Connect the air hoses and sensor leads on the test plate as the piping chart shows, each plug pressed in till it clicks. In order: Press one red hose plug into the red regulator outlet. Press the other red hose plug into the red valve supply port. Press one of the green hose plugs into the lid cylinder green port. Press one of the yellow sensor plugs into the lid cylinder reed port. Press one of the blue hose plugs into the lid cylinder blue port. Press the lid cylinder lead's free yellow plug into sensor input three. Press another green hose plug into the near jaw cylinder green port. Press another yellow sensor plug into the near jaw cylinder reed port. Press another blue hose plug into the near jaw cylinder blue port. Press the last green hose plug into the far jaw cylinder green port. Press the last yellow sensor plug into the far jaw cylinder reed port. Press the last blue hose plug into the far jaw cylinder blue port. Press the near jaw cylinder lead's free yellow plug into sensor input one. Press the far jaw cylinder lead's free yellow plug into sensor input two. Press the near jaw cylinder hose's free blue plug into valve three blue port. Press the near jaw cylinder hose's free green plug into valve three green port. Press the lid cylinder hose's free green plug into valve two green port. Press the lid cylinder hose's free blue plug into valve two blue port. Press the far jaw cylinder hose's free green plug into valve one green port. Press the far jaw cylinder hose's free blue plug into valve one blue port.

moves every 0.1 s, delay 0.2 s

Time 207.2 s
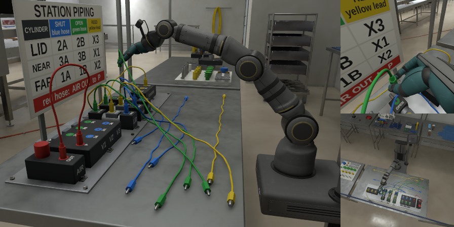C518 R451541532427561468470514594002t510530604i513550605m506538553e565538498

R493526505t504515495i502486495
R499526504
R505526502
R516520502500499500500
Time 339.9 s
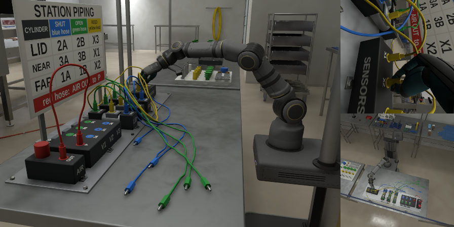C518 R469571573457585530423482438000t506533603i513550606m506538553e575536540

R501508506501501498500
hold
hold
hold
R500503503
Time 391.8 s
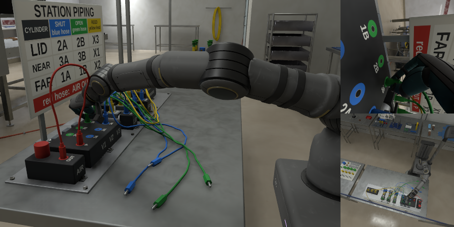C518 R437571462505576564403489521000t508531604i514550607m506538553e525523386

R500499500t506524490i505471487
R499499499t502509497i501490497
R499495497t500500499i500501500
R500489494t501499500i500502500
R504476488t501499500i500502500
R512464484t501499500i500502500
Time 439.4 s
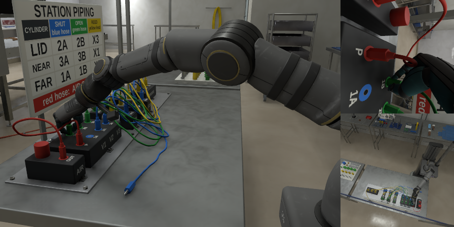C518 R432572437479580556408504460003t511529604i514550606m506537556e525513377

R509455482498501499500t500497500i499505500m500500502
R512448481496502499500t499500500
R519454483489504499500
R526468486484506499500t500501500i500499500m499500502
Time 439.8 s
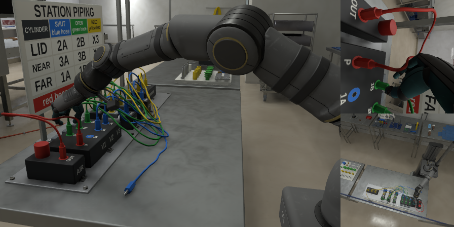C518 R434562432480581556408504460013t513522604i512558605m506537560e528507372

R530482490479507498500
R530489491478508498500i500498500m500500501
R530493492477508498500i500498500
R530494493478508498500
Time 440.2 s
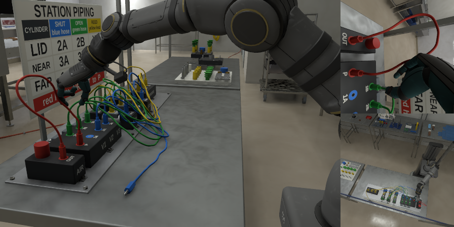C518 R440549427483587546406500465013t513522605i512558605m505536562e534498369

R530494493478507498500
R530494493478507498500
R529495493477508498500e511491502
R529497493477508497500
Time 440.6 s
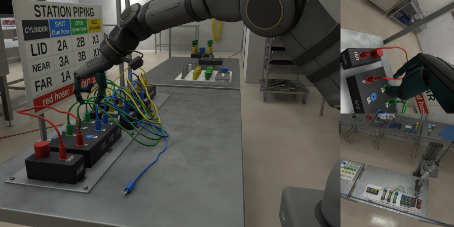C518 R451547423488597522404494474012t513522605i512557605m506536562e539493370

R527499493478508497500
R526501494478508498500
R525504494478508498500
R523506494478508498500
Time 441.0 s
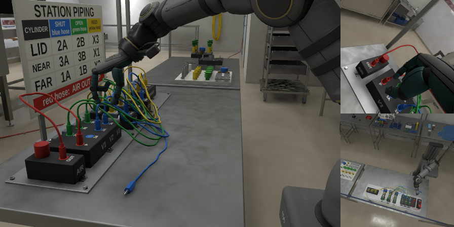C518 R463546419492599493401491487012t513522605i512557605m506536562e543489371

R521509494478507498500
R519512494478507498500
R518516495478508498500
R516519495478508498500
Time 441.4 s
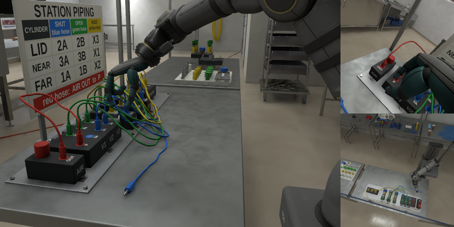C518 R471547416492594468400491500012t513522605i512557605m506536562e546488373

R514523496478508498500
R512525495478508498500
R511527495478508498500
R510529495478508498500
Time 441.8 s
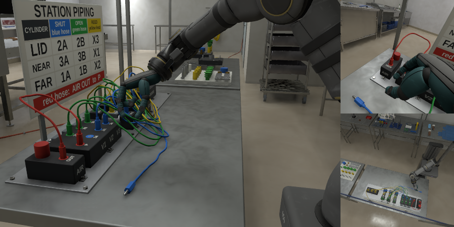C518 R477553413490583445401495511012t513522605i512557605m506536562e546489377

R509535496480507499500
R508541497483506499500e486521517
R506541497489504499500e486522515
R503535498494502499500e488519511
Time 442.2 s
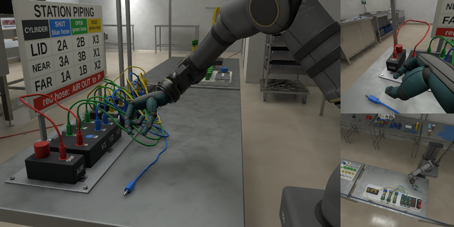C518 R480561411486568428402501520012t513522605i512557605m506536562e543494382

R501521499e493511507
R500509500
hold
hold
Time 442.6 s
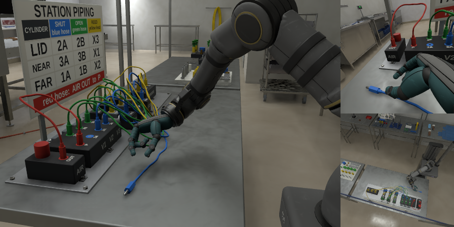C518 R482575410483558420403505524012t513522605i512557605m506536562e539500387

hold
R497503492
R495508482500501500500
R492512472500502500500
R491514468500503500500
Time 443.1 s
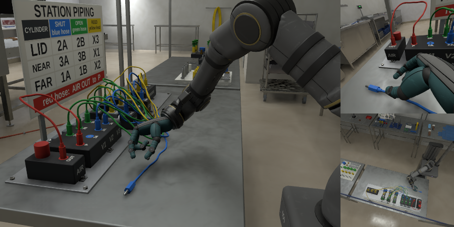C518 R482576409483558420403505524012t513522605i512557605m506536562e539500387

R492517470
R493519475500502500500
R496520484
R497518491
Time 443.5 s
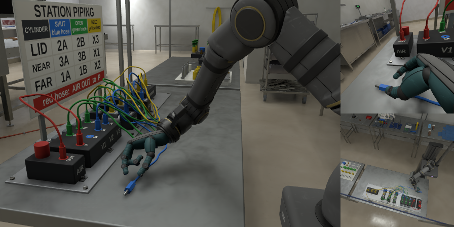C518 R479581399481558421404505527012t513522605i512557605m506536562e538499383

R499512496
hold
R500503499
hold
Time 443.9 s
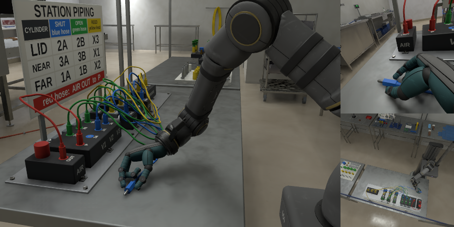C518 R478587395480558421404505528011t513522605i513556605m506536562e536501383

hold
Rt500505500i500497500
hold
Rt500505500i500496500
Rt500505500
Rt500505500i500496500
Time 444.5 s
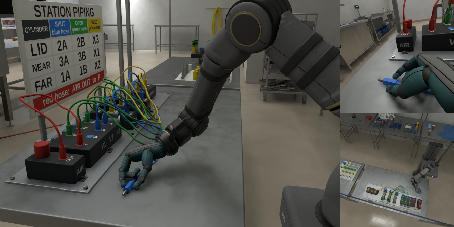C518 R478587395479558421404504528007t513526605i514555605m506536562e536501383

Rt499501500i499498500
Rt500508497i500491497m500500499
Rt501516493i502483493m500500497
Rt502522490i503477490
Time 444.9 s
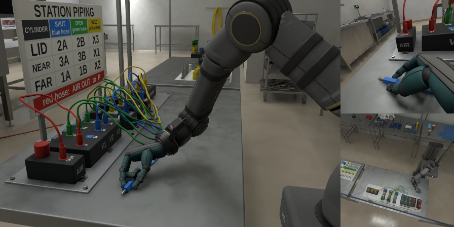C518 R478587395479558421404504528004t513528605i514554606m506536562e536501383

Rm500500497
Rm500500497
Rt502519492
R500495501m500500497
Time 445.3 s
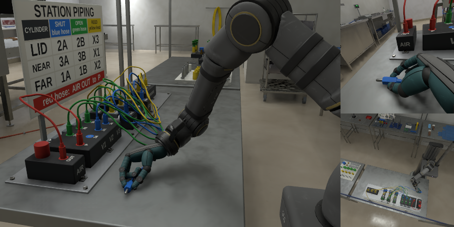C518 R478587395480558421404505528000t513531604i520551605m506537559e536501383

R500484502
R500472505503498501500t505519492m500500497
R498463508508496502500t505513496i495489496
R497465511514494502500t506510497i494492497m500500498
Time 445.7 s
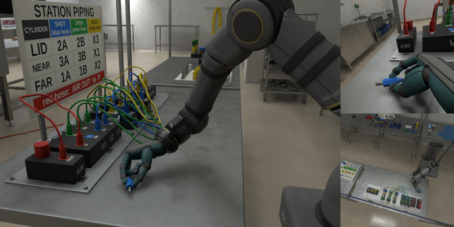C518 R478585395480558421404505528000t509532603i521549604m506537556e537500382

R495473512518493503500t506513496i496489496m500501498
R494481511519491503500t506508497i498493497e505491488
R494486511520491503500t505509497
R493486511520491503500
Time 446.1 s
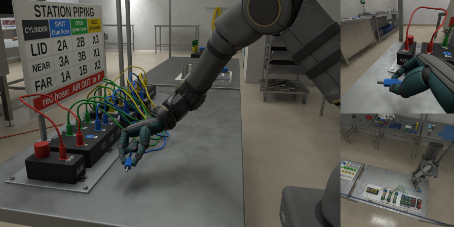C518 R477574399484570430402498521001t508530604i514550605m506537553e542493378

R494487511521491503500
R494486511521491504500
R494487511521491503500
R494487510521491504500
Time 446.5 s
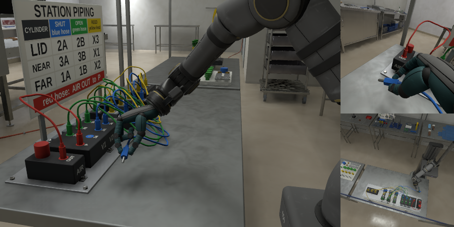C518 R475569403487585448401490508003t510529604i513551605m506538552e543491375

R494487510521491503500t501509497
R494487510521491503500
R494487510521492503500
R494488511521492503500
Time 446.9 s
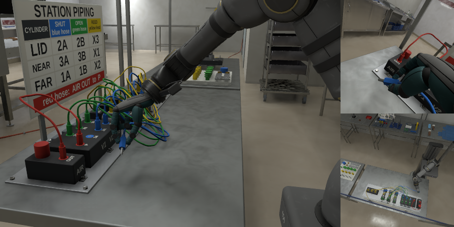C518 R473566407488594467401486496003t510529604i513551605m506538552e546488372

R495488510521491503500
R494488511520491503500
R494488511520491504500
R493490511520491504500
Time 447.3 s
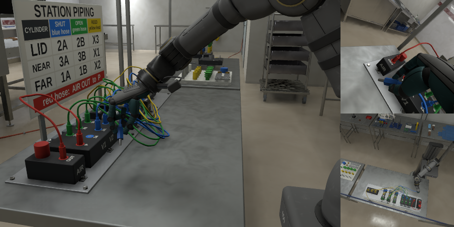C518 R471562412486599490403485482003t509529604i513551605m506538552e548486370

R492491512520492503500
R489493513520492503500
R486495516519493503500t501509497
R482497517518493503500
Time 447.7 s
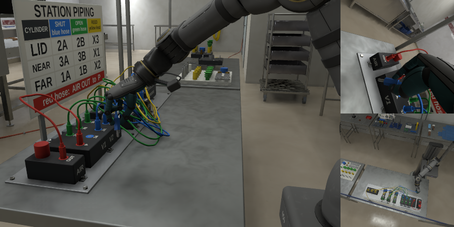C518 R468557417481597515407487467003t509529604i513551605m506538552e550485368

R479500519517493503500
R476502520516493502500t501509497
R474504523515493502500t501511496i502489496e479517507
R472506523514494502500t501514495i502487495e477519508
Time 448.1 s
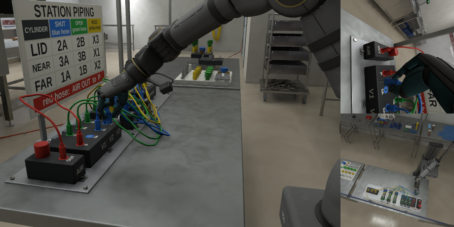C518 R461556423475591534411492456003t509529604i513551605m506538552e547487369

R471508523514494503500t502516495i503485495e478521510
R473511519512495503500t503518494i503484494
R478515514508497502500t505520493i503483493
R485514507t506520492i502483492
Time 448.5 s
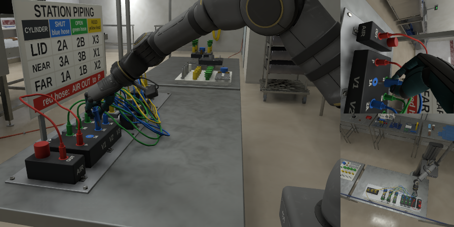C518 R451558432470583547414499448001t506530603i514549604m506538552e539493372

R492509503t507516494i500486494
Rt508508498i497494498
Rt510506499i496496499
Ri499494498
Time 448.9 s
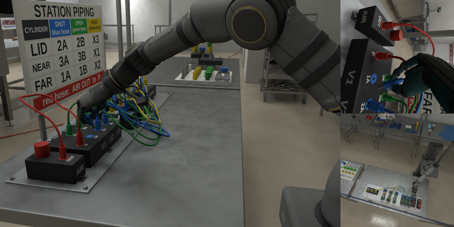C518 R446563434468580550415500447000t503533602i517548604m506538552e535498375

hold
Rt505510497
hold
R500500500
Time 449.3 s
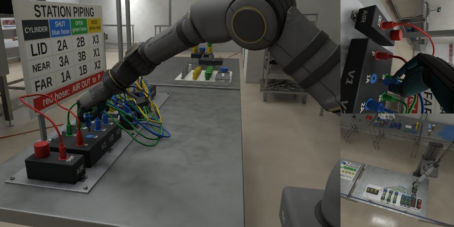C518 R446563434468580550415500447002t511529604i513551605m506538552e535499375

hold
Rt501510497
hold
R500500500499500501500
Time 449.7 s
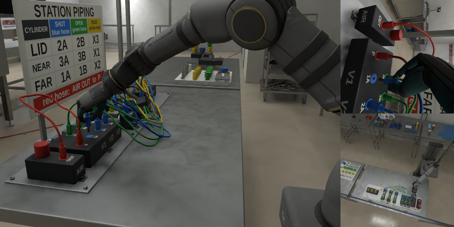C518 R446563434468580550415500447002t512530604i513551605m506538552e535499375

R501500500496500503500
R502500500494500505500
R502500501492500506500
R502500501492500506500
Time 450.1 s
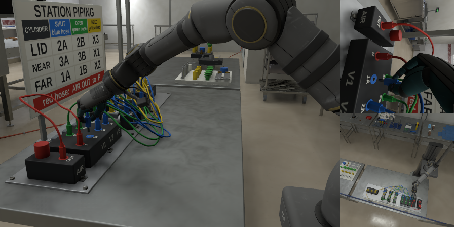C518 R446563434467581549415498447003t511529604i513551605m506538552e535498375

R501501501492500506500
R502501501492500506500
R502501500492499506500
R502500500492499506500t501510497i502490497
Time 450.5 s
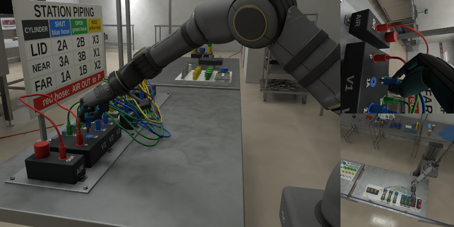C518 R447563434461583541416486448003t511530604i513551605m506538552e536498378

R502501500492500507500
R502501501492500507500
R502501501492500506500
R501500501492500506500
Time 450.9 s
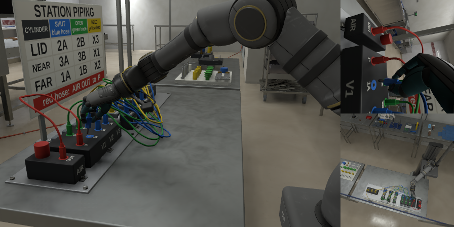C518 R447563434454583532418474450002t510530604i514551605m506538552e537499381

R501500501493500506500
R501500501494500505500
hold
hold
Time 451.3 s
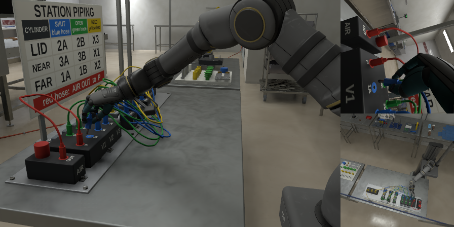C518 R447564434449582525420465452002t509530604i514551605m506538552e538500384

hold
R500500499503500498500
R499500499505500495500
R498500499508500493500
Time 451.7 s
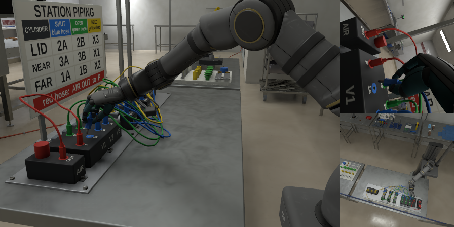C518 R447564434447582523420462453002t509530604i514551605m506538552e538500385

R498499500509500493500
R498499500509500493500
R498499500509500493500
R498500500509500493500
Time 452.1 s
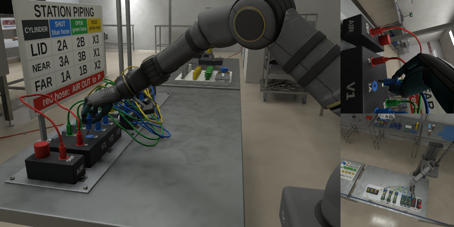C518 R447564434453583531418472450002t509530604i514551605m506538552e538499383

R498500499509500493500
R499499500508500494500
R498499500507500494500
hold
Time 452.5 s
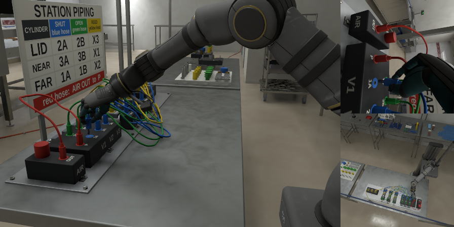C518 R447564434459583538416483448002t509530604i514551605m506538552e537499380

hold
hold
hold
R501503500
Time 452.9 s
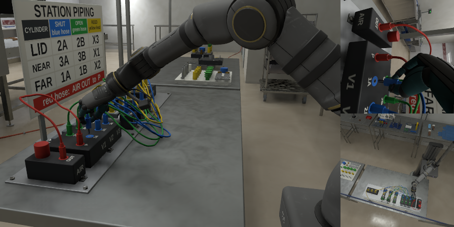C518 R446564434464582544416491447002t509530604i514551605m506538552e536499378

R501507501
R501510501
R501509501
R501506501
hold
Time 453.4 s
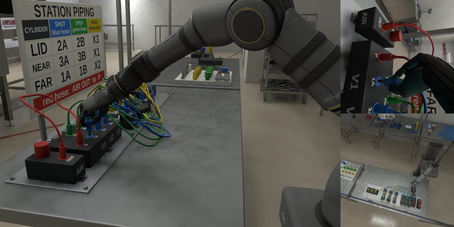C518 R447566434464582544416491447002t509530604i514551605m506538552e536499378

hold
Rt503512496i501489496
Rt504515495i502487495
Rt505519492i503482492
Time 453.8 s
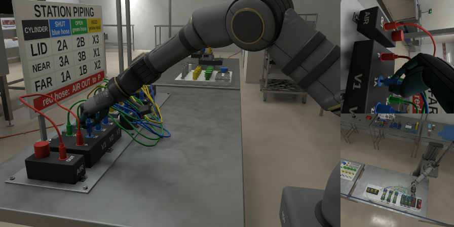C518 R447567435463582544416491447002t509530604i514551605m506538552e535500379

R500501500501500500500t506527488i504475488
R501502500502500500500t506529485i504473485
R501503500503500500500
R502504501503500500500t508528485i504473485
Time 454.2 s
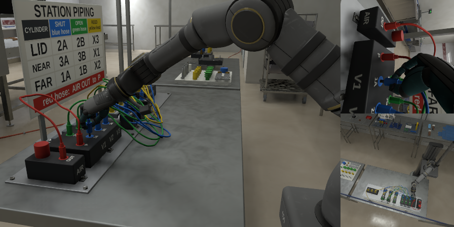C518 R447567434463582544416491447001t509531604i515550605m506538552e535500379

R502507502
R503511503502500500500
R503515505
R503516506
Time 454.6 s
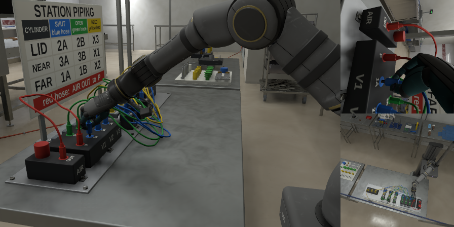C518 R447568434463580546416492446000t507532603i514550605m506538552e536499378

R503515506
R502513506t510526487
R502512505
R502509505500501499500
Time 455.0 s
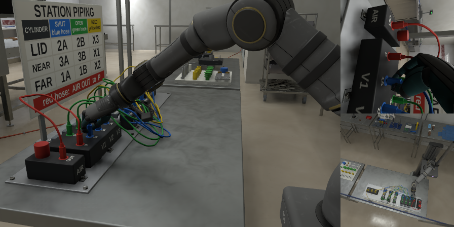C518 R447570435462579547416492446000t506534602i513552605m506538552e536500379

hold
hold
hold
R501504502
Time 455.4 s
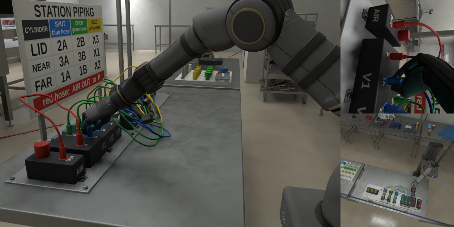C518 R447571435461579547416491446000t506534602i513553605m506538552e536500380

R500499500t510525487
R500497500
R501497500
R501497501
hold
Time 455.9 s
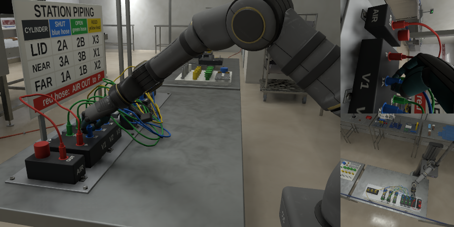C518 R447571435463580547416492447000t507533602i514552605m506538552e536500379

hold
Rt508530483i506467481
Rt509535478i507463476e504498505
Rt510535477i508462475e511496513
Re516495520
R501498501t511535477e519496523
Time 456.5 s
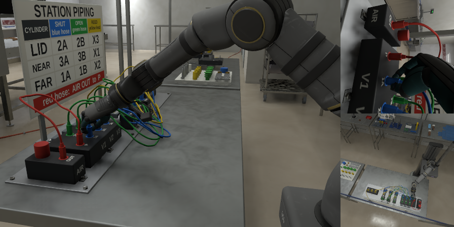C518 R447571434463580547416492447000t507533603i514552605m506538552e536499379

R501498501500500500500e518498523
Re518500523
Re517502522
Re517503521
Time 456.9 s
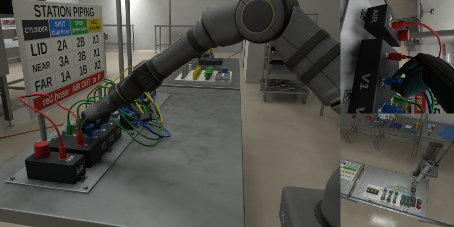C518 R447571434463580547416492447000t507534602i514552605m506538552e542498387

Re515504519
Re514505518
Re513506517
Re513506516
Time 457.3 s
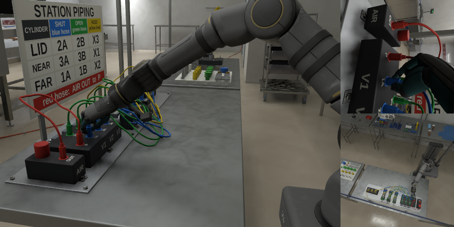C518 R447571434463580547416492447000t507534602i514552605m506538552e547499394

Re512507514
Re511507513
Rt508528484i506469483e509507511
R500498500t503510496i502488496
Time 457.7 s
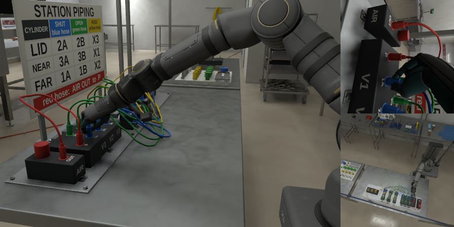C518 R447571434463580547416492447000t507534602i514552605m506538552e551502400

R500499500t500499500i500501500
R499500499t500499500i500501500
R499499498t500499500i499502500
R501494495t501499500i500502500
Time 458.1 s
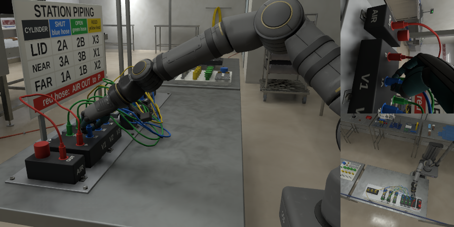C518 R447571434463580547416492447000t507532603i514552605m506538552e553503403

R504486492t502494500i500506500m500500502
R511474488t504487501i500508500m500499505
R518464485t505486501i499505500m500498506
R527456481499501500500t504492501m500499506
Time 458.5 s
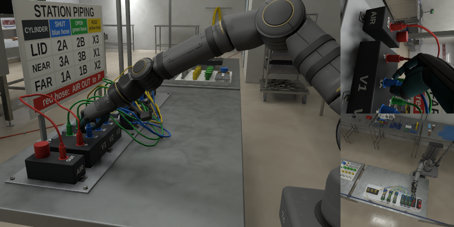C518 R447569433463580547416492447006t507528603i514556605m506538553e554502402

R534454476498502499500t502498500m500500505
R540460469495505498500t501501500
R543469462492508497500
R544478457490511497500m500500501
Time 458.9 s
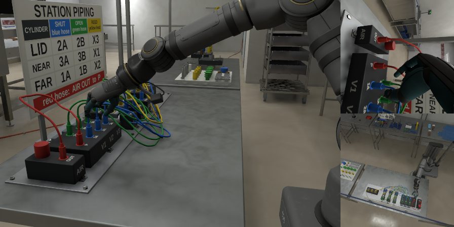C518 R454557428463580547415492447019t512517604i513561605m506536559e563491394

R544484454489512496500
R540491457489512496500
R535496462490511495500
R531497466491510496500e483506402
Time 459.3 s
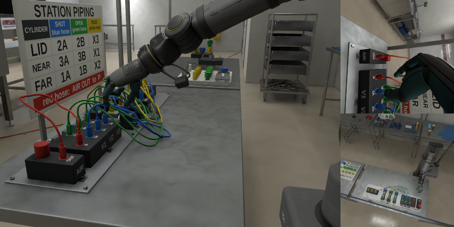C518 R469546415469585543410490457018t512518604i513561605m506536562e574479375

R533493462490510497500e491517406
R539489457489511498500e504526412
R542487453489512498500e515534419
R543487452489512497500e523540429
